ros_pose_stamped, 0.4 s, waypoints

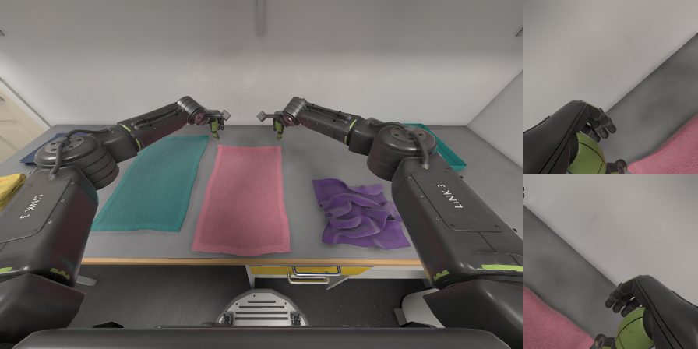R 733 -68 896, 17 3 -98, 98 13 18, 40, tips 15 19 124, 21 74 126, 4 74 125, -13 75 122, -28 77 109. L 735 184 899, 18 -3 -98, -98 13 -18, 40, tips 15 -19 124, 21 -74 126, 4 -74 125, -13 -74 122, -28 -77 109. Base. Head 0 49. Camera 104 1 1345, 66 0 -75, 0 -100 0
right_pose: {position: {x: 0.7327, y: -0.0684, z: 0.8958}, orientation: {x: 0.656, y: 0.749, z: 0.070, w: 0.054}}
right_gripper: {position: 0.0402}
right_thumb: {thumb_x: 0.0150, thumb_y: 0.0192, thumb_z: 0.1243}
right_index: {index_x: 0.0211, index_y: 0.0742, index_z: 0.1257}
right_middle: {middle_x: 0.0041, middle_y: 0.0745, middle_z: 0.1253}
right_ring: {ring_x: -0.0125, ring_y: 0.0746, ring_z: 0.1218}
right_little: {little_x: -0.0279, little_y: 0.0765, little_z: 0.1088}
left_pose: {position: {x: 0.7350, y: 0.1840, z: 0.8987}, orientation: {x: -0.657, y: 0.748, z: -0.071, w: 0.057}}
left_gripper: {position: 0.0401}
left_thumb: {thumb_x: 0.0153, thumb_y: -0.0192, thumb_z: 0.1242}
left_index: {index_x: 0.0211, index_y: -0.0744, index_z: 0.1255}
left_middle: {middle_x: 0.0036, middle_y: -0.0742, middle_z: 0.1252}
left_ring: {ring_x: -0.0126, ring_y: -0.0745, ring_z: 0.1218}
left_little: {little_x: -0.0276, little_y: -0.0766, little_z: 0.1092}
base: {forward: 0.0000, left: 0.0000, turn_left: 0.000}
head: {pan: -0.001, tilt: 0.849}

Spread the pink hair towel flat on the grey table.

right_pose: {position: {x: 0.6924, y: -0.0679, z: 0.8767}, orientation: {x: 0.656, y: 0.749, z: 0.072, w: 0.055}}
right_gripper: {position: 0.0537}
right_thumb: {thumb_x: 0.0150, thumb_y: 0.0127, thumb_z: 0.1243}
right_index: {index_x: 0.0211, index_y: 0.0806, index_z: 0.1257}
right_middle: {middle_x: 0.0041, middle_y: 0.0808, middle_z: 0.1253}
right_ring: {ring_x: -0.0126, ring_y: 0.0819, ring_z: 0.1219}
right_little: {little_x: -0.0273, little_y: 0.0832, little_z: 0.1089}
left_pose: {position: {x: 0.6944, y: 0.1830, z: 0.8788}, orientation: {x: -0.657, y: 0.748, z: -0.071, w: 0.058}}
left_gripper: {position: 0.0536}
left_thumb: {thumb_x: 0.0153, thumb_y: -0.0128, thumb_z: 0.1243}
left_index: {index_x: 0.0211, index_y: -0.0808, index_z: 0.1255}
left_middle: {middle_x: 0.0036, middle_y: -0.0806, middle_z: 0.1252}
left_ring: {ring_x: -0.0126, ring_y: -0.0818, ring_z: 0.1218}
left_little: {little_x: -0.0277, little_y: -0.0838, little_z: 0.1093}
head: {pan: 0.001, tilt: 0.849}
